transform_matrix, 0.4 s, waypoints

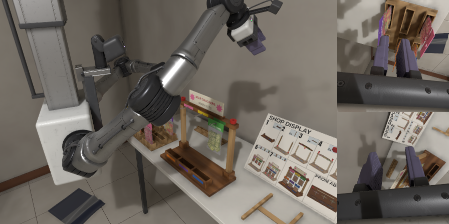R 611 -330 660, 71 0 -71, -49 -72 -49, 38. L 479 191 297, 19 7 -98, -94 -28 -20, 16. Camera 120 -941 801, 27 86 -44, 94 -32 -4
right matrix: 0.513 -0.489 0.705 0.611 -0.690 -0.724 -0.001 -0.330 0.511 -0.486 -0.709 0.660; gripper: 0.038
left matrix: 0.290 -0.938 0.191 0.479 -0.957 -0.282 0.073 0.191 -0.014 -0.204 -0.979 0.297; gripper: 0.016

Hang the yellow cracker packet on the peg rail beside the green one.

left matrix: 0.301 -0.952 0.059 0.476 -0.954 -0.300 0.024 0.339 -0.005 -0.064 -0.998 0.217
